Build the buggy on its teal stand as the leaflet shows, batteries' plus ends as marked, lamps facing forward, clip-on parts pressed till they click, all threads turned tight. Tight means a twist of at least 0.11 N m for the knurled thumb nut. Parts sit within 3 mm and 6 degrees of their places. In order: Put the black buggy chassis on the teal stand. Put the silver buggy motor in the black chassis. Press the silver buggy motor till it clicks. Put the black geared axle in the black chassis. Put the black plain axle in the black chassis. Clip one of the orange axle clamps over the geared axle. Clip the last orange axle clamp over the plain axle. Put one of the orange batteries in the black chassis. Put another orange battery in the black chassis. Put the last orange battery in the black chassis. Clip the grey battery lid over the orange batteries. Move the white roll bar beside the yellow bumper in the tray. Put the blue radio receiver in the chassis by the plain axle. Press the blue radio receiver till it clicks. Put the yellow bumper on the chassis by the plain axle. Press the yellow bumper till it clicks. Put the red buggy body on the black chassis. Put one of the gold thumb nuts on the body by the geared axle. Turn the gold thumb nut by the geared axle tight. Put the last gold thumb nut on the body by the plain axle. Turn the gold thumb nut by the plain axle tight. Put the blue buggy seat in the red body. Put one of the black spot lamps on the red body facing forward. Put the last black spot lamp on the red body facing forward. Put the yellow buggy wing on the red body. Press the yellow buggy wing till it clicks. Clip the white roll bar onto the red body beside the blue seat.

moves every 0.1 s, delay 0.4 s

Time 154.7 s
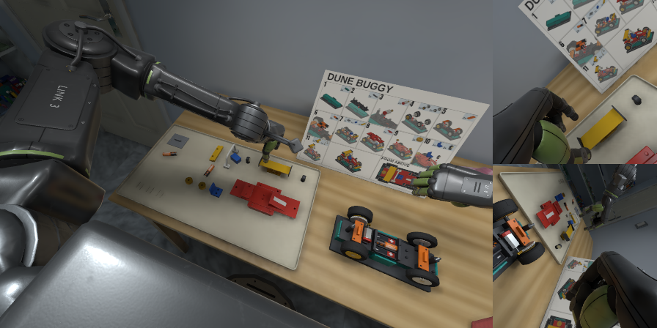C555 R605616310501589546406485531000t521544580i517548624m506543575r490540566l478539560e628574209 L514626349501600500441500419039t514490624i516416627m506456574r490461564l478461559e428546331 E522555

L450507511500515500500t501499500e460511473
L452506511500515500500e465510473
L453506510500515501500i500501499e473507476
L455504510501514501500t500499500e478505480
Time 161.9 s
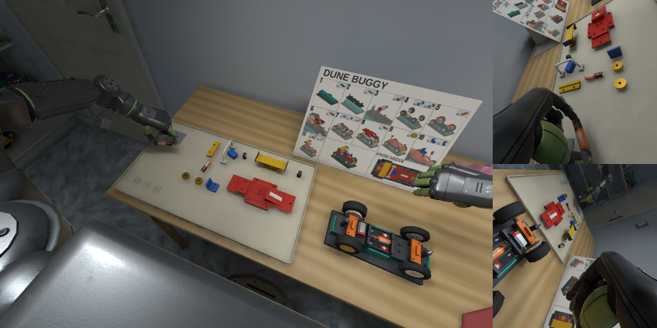C555 R606615309501589546406485531000t521544580i517548624m506543575r490540566l478539560e630573207 L433638368501600499400501494030t515485624i515424625m506455563r490457556l478458551e391556305 E522555

B471443499
B472446500
B475451500
B478458499
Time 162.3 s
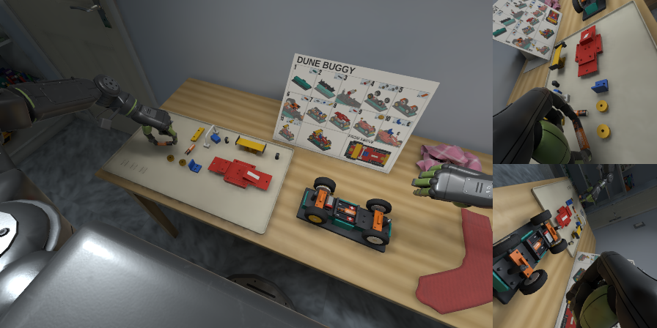C555 R606616310501589546406485531000t521544580i517548624m506543575r490540566l478539560e628574209 L432637369500600499400500494030t515485624i515424625m506455563r490457556l478458551e390557306 E522555

B483467499
B488477500
B494488500
hold
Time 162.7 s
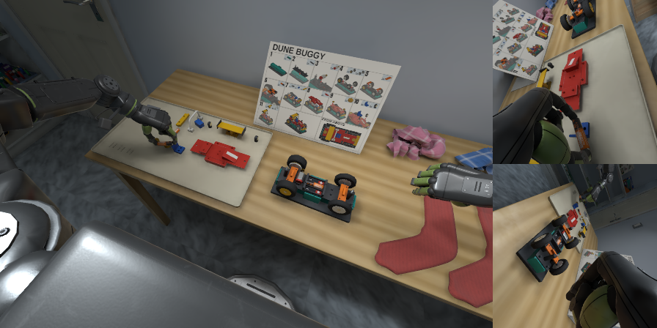C555 R605616310500589546406484531000t521544580i517548624m506543575r490540566l478539560e627574210 L432637370500600500400500494030t515485624i515424625m506455563r490457556l478458551e390557308 E522555

hold
hold
hold
hold
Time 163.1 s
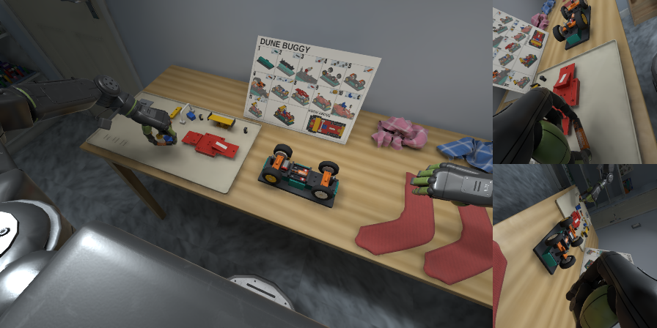C555 R605616311500589546406484531000t521544580i517548624m506543575r490540566l478539560e627574211 L431637370500600500400500494030t515485624i515424625m506455563r490457556l478458551e389557308 E522555

hold
hold
hold
hold
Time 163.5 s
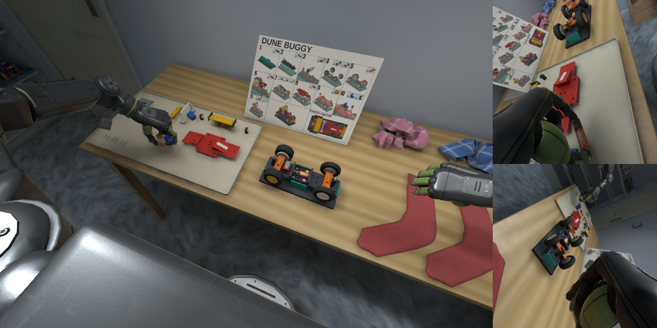C555 R606616310501589546406485531000t521544580i517548624m506543575r490540566l478539560e629574209 L432638369500600499400500494030t515485624i515424625m506455563r490457556l478458551e391557306 E522555

L513496496500502500500
L528492493500503500500
L541490491500505500500
L547490490500506500500
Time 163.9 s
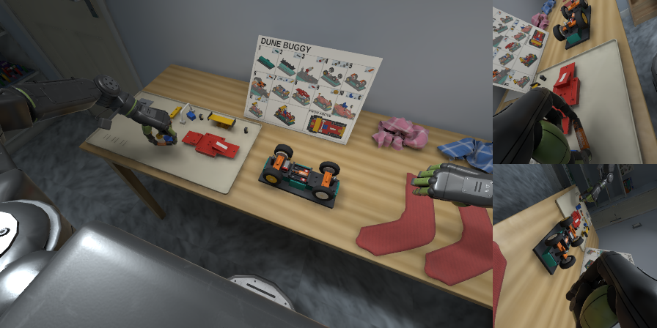C555 R606616310501589546406485531000t521544580i517548624m506543575r490540566l478539560e628574209 L432637369500600499400500494030t515485624i515424625m506455563r490457556l478458551e390557307 E522555

L550491489500506500500
L551491489501506500500e513495514
L551492489500506499500
L550491489500506499500
